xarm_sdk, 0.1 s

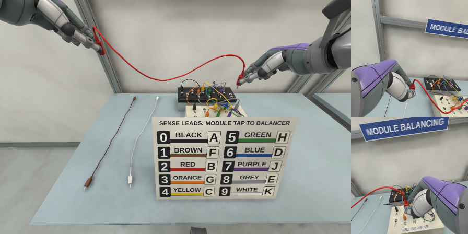R 467 -194 340, 22 60 -77, 94 -35 0, 1, tips 15 36 124, 16 58 125, 7 45 63, -10 42 56. L 467 190 425, 16 -62 -77, -97 -26 0, 2, tips 16 -34 124, 16 -57 125, 6 -45 62, -10 -43 56. Base. Head 0 46. Camera 144 2 511, 70 0 -71, 0 -100 0
right.set_servo_cartesian([466.5, -193.7, 340.5, 179.8, -40.1, 69.9])
right.set_gripper_position(10)
right.move_thumb(15.2, 35.6, 124.0)
right.move_index(15.8, 58.3, 125.0)
right.move_middle(6.8, 45.2, 63.3)
right.move_ring(-9.8, 42.5, 56.0)
left.set_servo_cartesian([466.5, 190.0, 425.1, 180.0, -39.9, -75.1])
left.set_gripper_position(15)
left.move_thumb(15.6, -34.4, 124.0)
left.move_index(16.2, -57.0, 125.5)
left.move_middle(6.3, -45.3, 62.4)
left.move_ring(-9.9, -43.3, 55.8)
base.move(0.0, 0.0, 0.0)
head.move(0.1, 45.8)

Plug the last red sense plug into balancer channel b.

right.set_servo_cartesian([469.5, -195.5, 339.0, 180.0, -40.1, 69.8])
right.set_gripper_position(0)
right.move_thumb(16.8, 48.7, 120.0)
right.move_index(17.7, 46.2, 121.1)
right.move_middle(6.7, 45.2, 63.1)
left.set_servo_cartesian([469.7, 188.2, 424.2, 179.8, -39.8, -75.0])
left.set_gripper_position(0)
left.move_thumb(17.2, -48.3, 119.6)
left.move_index(18.8, -43.6, 120.1)
left.move_middle(6.3, -45.3, 62.2)
base.move(25.9, -15.8, -0.8)
